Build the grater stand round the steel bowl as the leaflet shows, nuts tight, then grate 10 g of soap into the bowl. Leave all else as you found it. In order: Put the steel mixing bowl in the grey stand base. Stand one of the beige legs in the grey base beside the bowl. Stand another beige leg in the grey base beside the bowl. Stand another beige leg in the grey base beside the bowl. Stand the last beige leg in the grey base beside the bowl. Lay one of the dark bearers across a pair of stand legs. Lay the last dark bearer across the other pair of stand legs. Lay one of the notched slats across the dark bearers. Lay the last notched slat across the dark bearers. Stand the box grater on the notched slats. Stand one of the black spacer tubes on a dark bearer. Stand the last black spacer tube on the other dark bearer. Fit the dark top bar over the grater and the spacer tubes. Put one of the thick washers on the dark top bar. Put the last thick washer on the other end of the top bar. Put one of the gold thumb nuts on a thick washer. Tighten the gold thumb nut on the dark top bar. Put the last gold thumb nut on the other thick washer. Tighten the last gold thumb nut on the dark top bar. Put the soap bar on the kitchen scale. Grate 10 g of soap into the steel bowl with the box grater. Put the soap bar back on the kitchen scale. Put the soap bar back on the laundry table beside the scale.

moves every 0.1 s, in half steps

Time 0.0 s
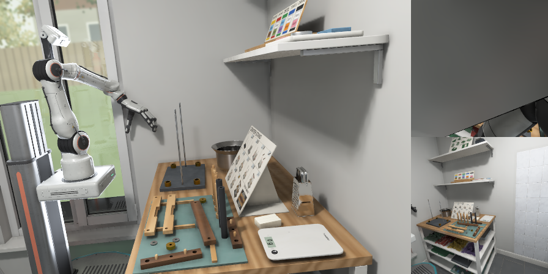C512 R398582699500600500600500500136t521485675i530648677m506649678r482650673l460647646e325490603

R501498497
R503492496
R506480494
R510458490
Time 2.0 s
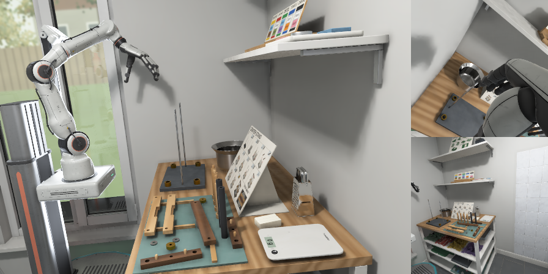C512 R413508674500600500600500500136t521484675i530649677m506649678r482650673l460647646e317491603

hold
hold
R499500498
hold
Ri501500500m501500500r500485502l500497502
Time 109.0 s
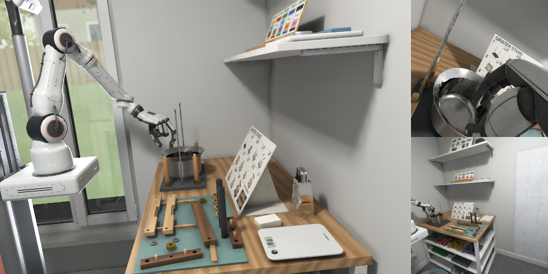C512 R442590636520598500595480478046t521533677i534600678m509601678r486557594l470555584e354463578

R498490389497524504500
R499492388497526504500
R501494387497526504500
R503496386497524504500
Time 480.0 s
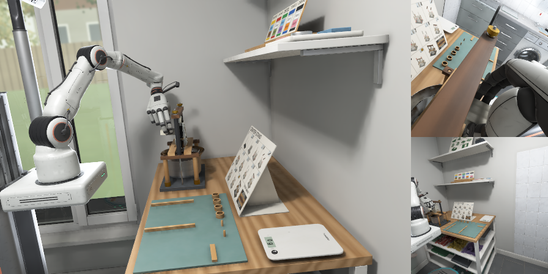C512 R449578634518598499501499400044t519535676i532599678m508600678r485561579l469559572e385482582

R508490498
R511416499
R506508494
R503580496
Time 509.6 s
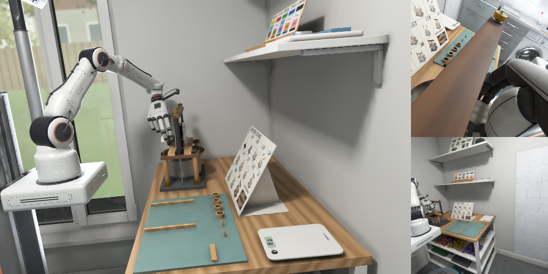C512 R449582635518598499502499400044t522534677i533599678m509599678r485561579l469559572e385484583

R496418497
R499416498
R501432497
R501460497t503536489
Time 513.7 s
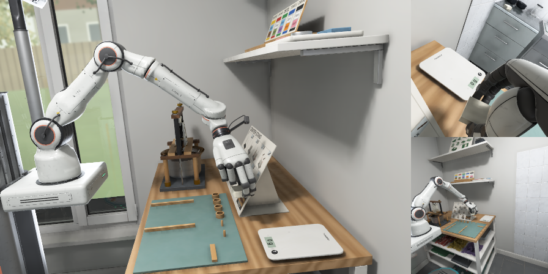C512 R527606503515599505520502402044t520535676i533599678m509599678r485561579l469559572e421486529

R574530424499496494500
R573530422499494494500
R571532422499494494500
R571534422498494492500
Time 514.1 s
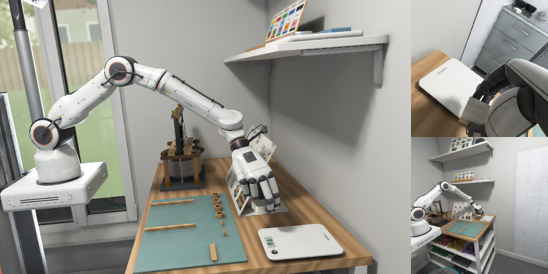C512 R545614484517598507525502403044t519535676i533599678m509599678r485561579l469559572e430500521

R571538422497494490500
R567538428497494490500
R560540435498494492500
R543536453499494494500
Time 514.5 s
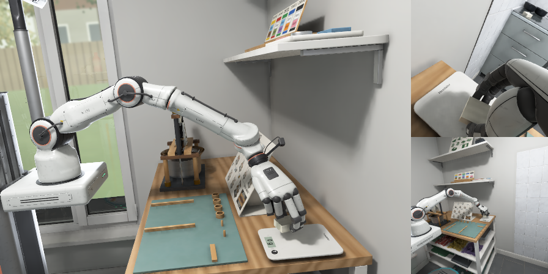C512 R559623469521598507529501404044t519535676i533599678m509599678r485561579l469559572e438518513

R520534478
R503522494497500495500
hold
R500500500
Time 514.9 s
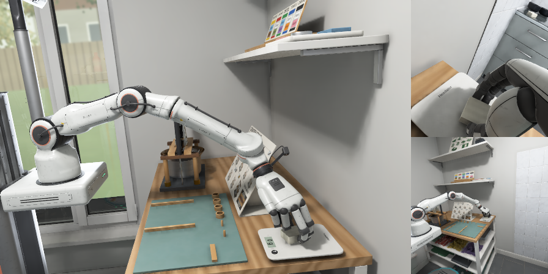C512 R561629466523597507531499405044t519535676i533599678m509599678r485561579l469559572e440524511

hold
hold
hold
hold
R497496502
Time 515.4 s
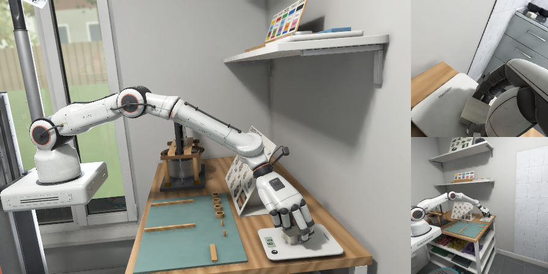C512 R562629466523597506531499405044t519535676i533599678m509599678r485561579l469559572e440524511

hold
hold
R498496501
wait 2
R497500499502500499500
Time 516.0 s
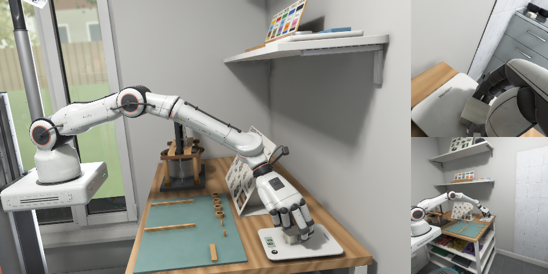C512 R562628466523597506531499405044t519535676i533599678m509599678r485561579l469559572e440524511

R496504500503498496500
R496506500503498494500
R496506500504498495500t503527493i499486497m500488496
R497502499t501509498i500495499m500496499
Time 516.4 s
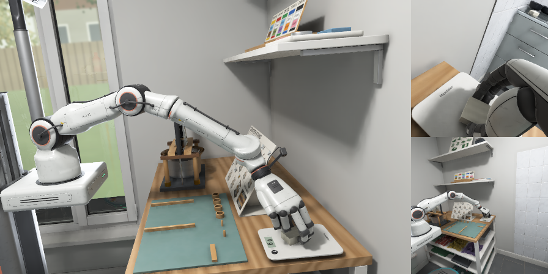C512 R562630467526596509532500405044t519534676i533599678m509600678r485561579l469559572e439522510

Rt500499500i500501500m500501500
Rt500499500i500501500
Rt500499500i500502500m500502500
Rt500499500i500502500m500502500
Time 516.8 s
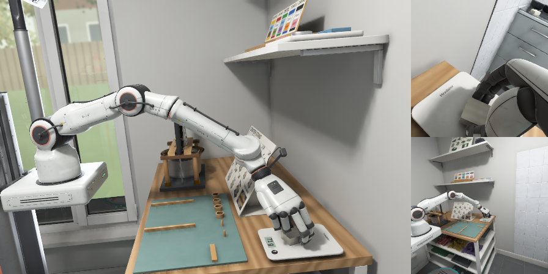C512 R562630466526596509532501405048t519532677i533601678m509601678r485561579l469559572e439522510

Rt500495500i500505500m500505500r500499502l500499502
Rt501495500i500504500m500505500r500500505
Rt502497500i500501500r500499506l500499506
Rm500501500r501495506l502496506
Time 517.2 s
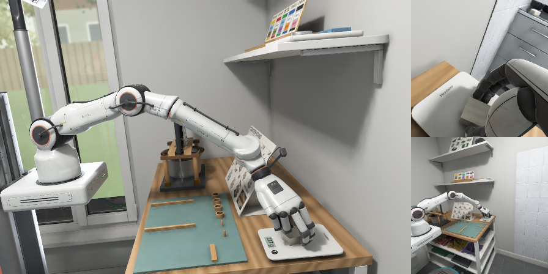C512 R561630466526596509532501405058t520527677i533606678m509607678r485560584l468558575e439522510

Rt501498500i500502500m500503500r500496506l501498507
Rt500497500i500504500m500504500r500499507l501499506
Rt500497500
Rr500500503l501500502
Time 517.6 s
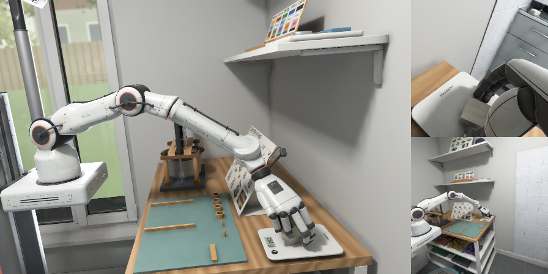C512 R561630466526596509532501405064t521525677i533609678m509610678r486557592l469555584e439522510

Rr500500501l501500501
R497492499
R497488499
R498486501m500499500
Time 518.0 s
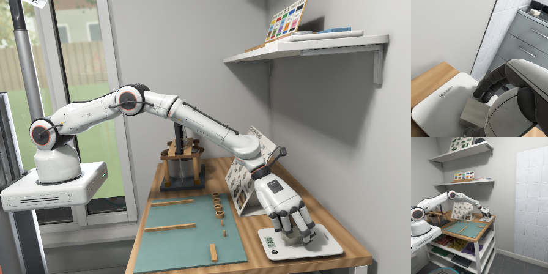C512 R561629466526596509532501405065t521524677i533609678m509611678r486557594l470555584e439522510

R498486501
R498482501499500498500
R498478501
R498472501
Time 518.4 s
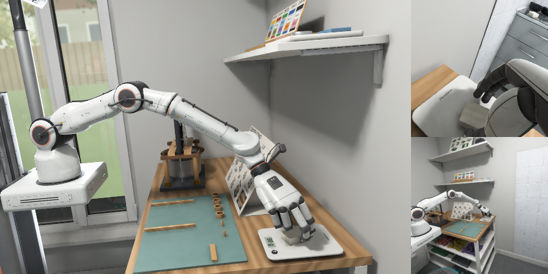C512 R562626466527596509532500405064t521524677i533609678m509610678r486557594l470555584e438519510

R498468501
R497470499
R497478499
hold
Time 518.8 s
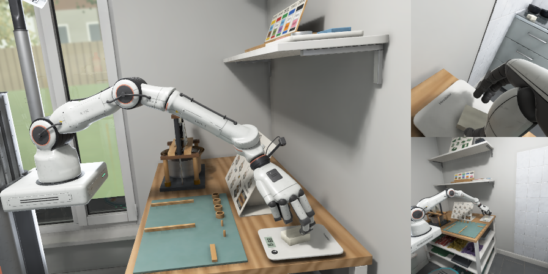C512 R561620466526596509532500405064t521524677i533609678m509610678r486557594l470555584e437516511

R498494501
hold
hold
R498488501i500501500
R500480500501496502500t500497500i500503500m500502500
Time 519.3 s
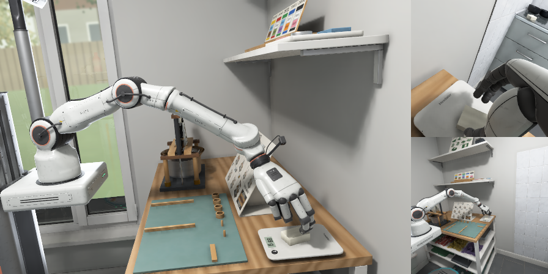C512 R561619466526596509532500405064t521524677i533609678m509610678r486557594l470555584e437516511

R502482499500486504500t500496500i500504500m500503500
R503492496499476507500t500497500i500502500
R504496495499472507500t500496500i500504500m500504500
R504492495498470505500t501498500i500502500m500502500
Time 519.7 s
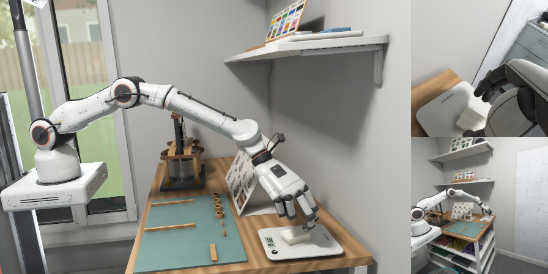C512 R562617466520597512546502411072t521520677i534613678m509613678r486557594l470555584e436516508

R503492498497468504500t501494500i500506500m500505500
R503492498497470504500t500498500i500502500m500502500
R503494498497470504500t500496500i500504500m500504500
R503494498497472504500t500497500m500503500
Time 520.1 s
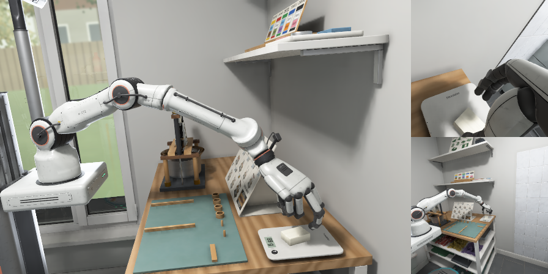C512 R563616466513598514565502424080t521516677i534618678m509617678r486557594l470555584e436516505

R501496497497472502500
R499496498497472499500
R500496500497472499500
R500496500497472502500
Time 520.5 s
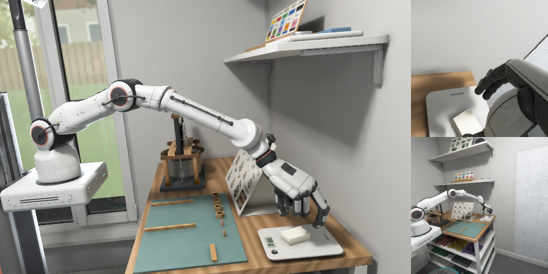C512 R563616465508599514580501440085t521513677i534619678m509620678r486557594l470555584e435518503

R498496501496472500500
R497496499496472500500
R496496500496474500500
R497496502496472497500
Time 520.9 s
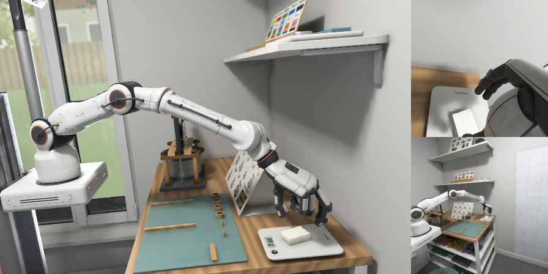C512 R563615465505599511590501456085t521513677i534619678m509620678r486557594l470555584e435519500

R495496503496472497500
R494498501496474497500
R494498501496472497500
R494498501496472497500
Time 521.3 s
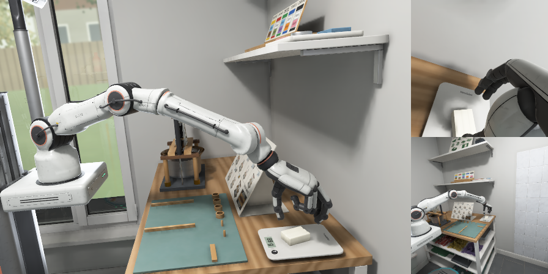C512 R563615465504600508598498478085t521513677i534619678m509620678r486557594l470555584e435520498

R494498501495472496500
R491498500495472496500
R491498500497472495500
R492498502496470493500
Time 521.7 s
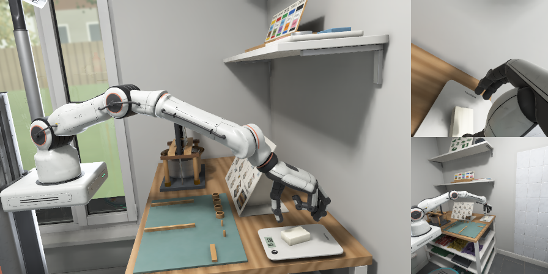C512 R561615465505600505600495500085t521513677i534619678m509620678r486557594l470555584e434522495

R490500503496470493500
R488500502498470492500
R488502500497472490500
R491504500497476490500
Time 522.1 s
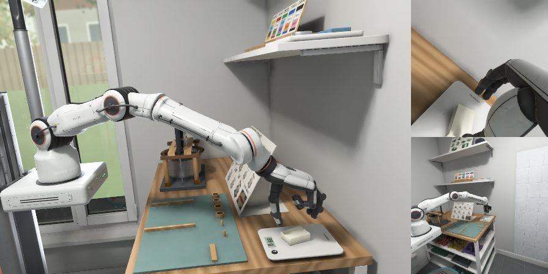C512 R560616465510599503597489522085t521513677i534619678m509620678r486557594l470555584e433523492

R492512502499484494500
R494518501501494497500
R497512502500498500500
hold
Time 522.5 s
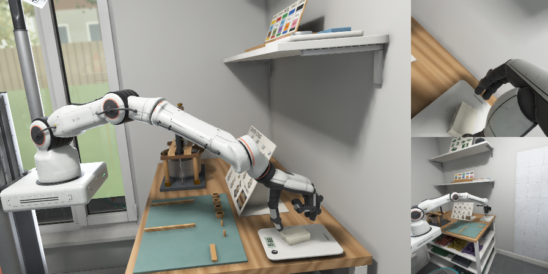C512 R560619465513599503595487530085t521513677i534619678m509620678r486557594l470555584e433525491

hold
R497498502
hold
R498500501t500502500i500498500m500498500
R498510501500498500500t500505500
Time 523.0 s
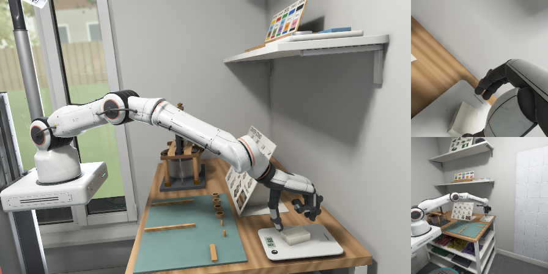C512 R560619465513599503594487530083t521514677i534618678m509619678r486557594l470555584e433526491

R497522502500494500500t500502500
R497534502
R497540504
R499536503t500499500
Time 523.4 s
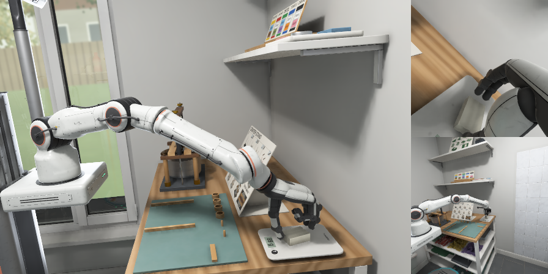C512 R559626466512599504594487532081t521516677i534618678m509618678r486557594l470555584e434531490

R498526501
R497512499
hold
Rt500503500i500497500m500497500
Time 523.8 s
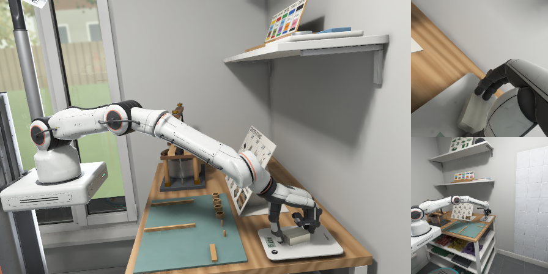C512 R559630466512599504594487532081t522516677i534618678m509618678r486557594l470555584e435534490

Rt500505500i500495500m500495500
Ri500495500m500495500
R499502503t499505500i500495500m500495500
Rt499505500i500495500m500495500
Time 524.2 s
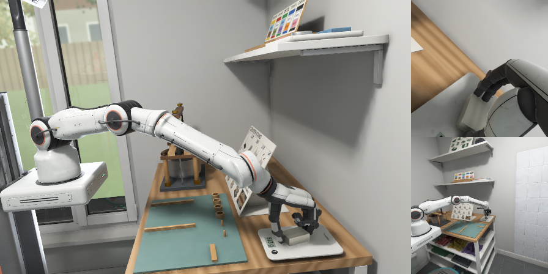C512 R559630466512599503594488532072t522519677i534612678m509612678r486557594l470555584e435534490

Ri500495500m500495500
Rt500501500i500499500m499500500
Rt501514499i500495499m500495499r500500498l500500498
Rt502528496i499488498m500489497r500500496l501500496
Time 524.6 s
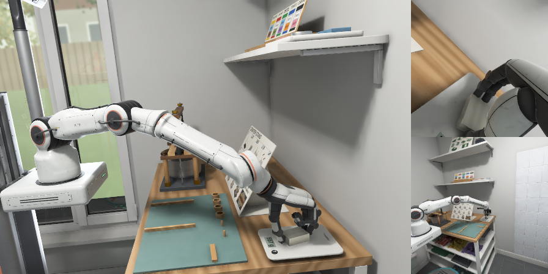C512 R559630466512599503594488532069t521519677i534609678m509610678r486557593l470555584e435534490

Rt503538492i498483497m500483495r500500496
Ri498483497r500500496l501501496
Rt503537492i498480496m499481495r500500496l501501496
Rr500501496
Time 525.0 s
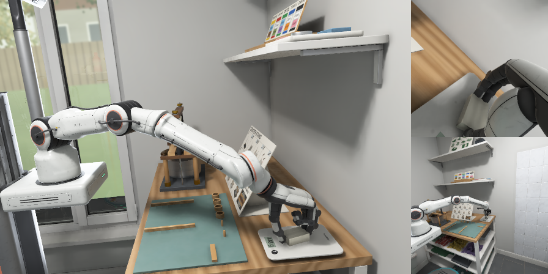C512 R559630466512599503594488532066t522522676i533608678m509609677r486557587l470556578e435534490

Rr500501496l500501497
hold
R498500501i499481497r499501496l500501497
R498486501
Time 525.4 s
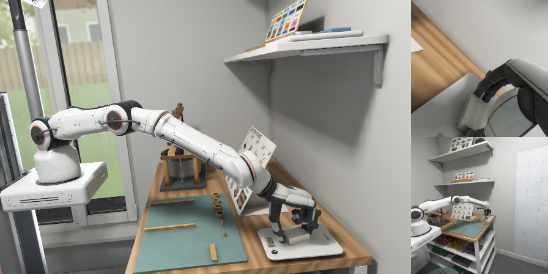C512 R559630466512599503594488532066t522522677i534608678m509609677r486558582l470558574e435534490

R496472505r500501497l500501498
R492462518502498499500
R487464537500494500500t502538492r500502498l500501499
R479480569501492502500
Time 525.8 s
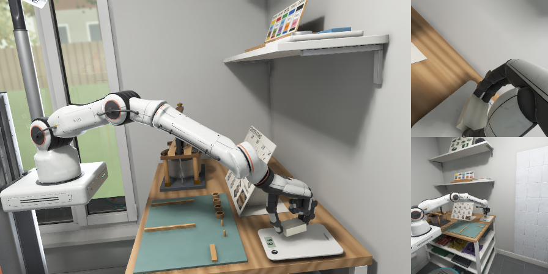C512 R558623471512599504593487535066t521521677i534608678m509608677r486560580l469559573e434526492

R471492596502490503500
R466502608500490504500
R466506604500490504500
R466520590499492503500
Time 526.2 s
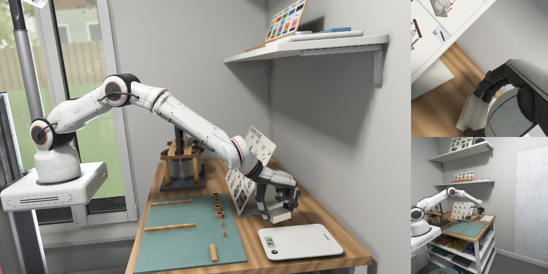C512 R551625494510599505590489541066t521521677i534608678m509608677r486560580l469559572e433513500

R469534572499492503500
R480538541
R493532513
R498516501
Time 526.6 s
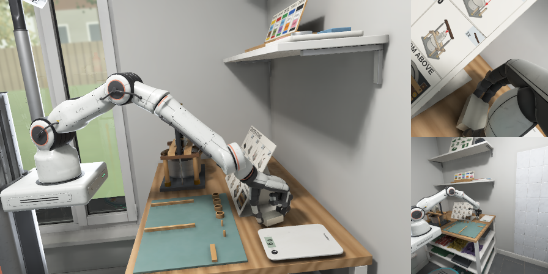C512 R548632501509600505589490544066t521521677i534608678m509608677r486560580l469559572e434512504

R497504499
hold
hold
R498500501
R498504501500502500500
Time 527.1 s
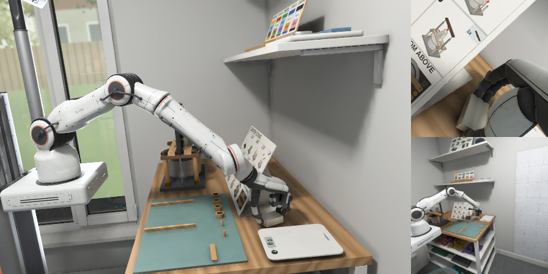C512 R548633501509600505589490544066t521521677i534608678m509608677r486560579l469559572e434513504

R498506501
R498506501
hold
hold
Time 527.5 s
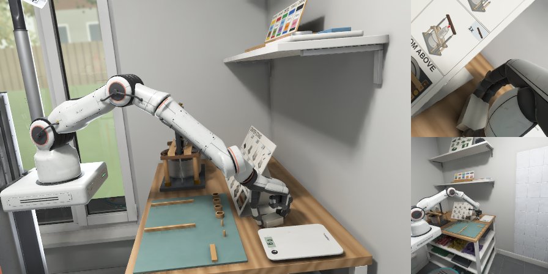C512 R548634501509599505590490543065t521521677i534608678m509608677r486560580l469559572e434513504

Rt502529495i498486498m500487497r499501500
Rt501510499i499495499m500495499r500501500
Rt500499500i500501500m500501500r501500500
Rt500499500r500499500
Rt500499500i500502500m500502500
Rt500499500i500502500m500502500
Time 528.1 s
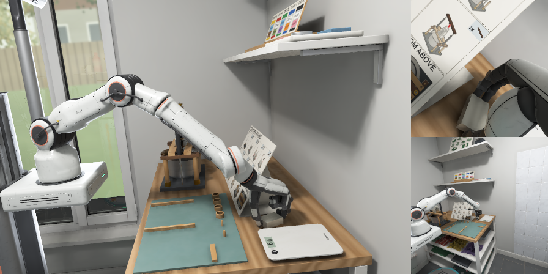C512 R548634501509600505590490543071t521519677i534611678m509611678r486560580l469559573e434513504

Rt500495500i500506500m500506500r500500502l500499502
Rt500494500i500507500m500507500r500497504l500500504
Rm500505500r500498508l500498504
Rr500499506l502496505
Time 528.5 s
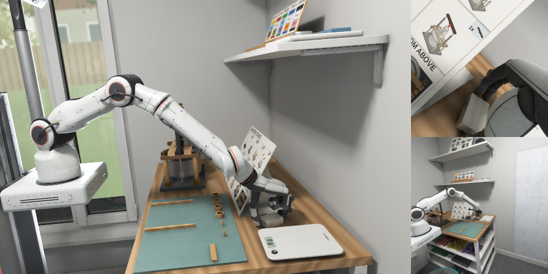C512 R548634501508600505590490543082t521514677i534617678m509618678r486557585l468558576e434514504

Rr500500504l501497505
Rr500500503l501500503
Rr500500503l501500503
R498496501t500500499r500500503
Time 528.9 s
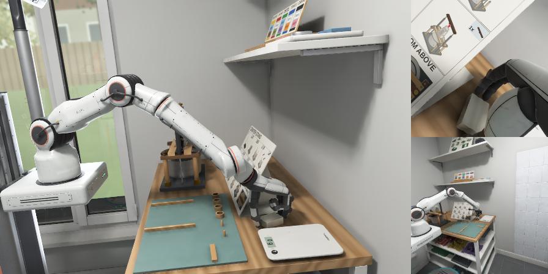C512 R548634501508600505590490543083t521513677i534618678m509618678r486557591l470555582e434513504

R498494501t500501499r500500503l500500503
R498488501t500502500r500500503
R497480499
R497466499
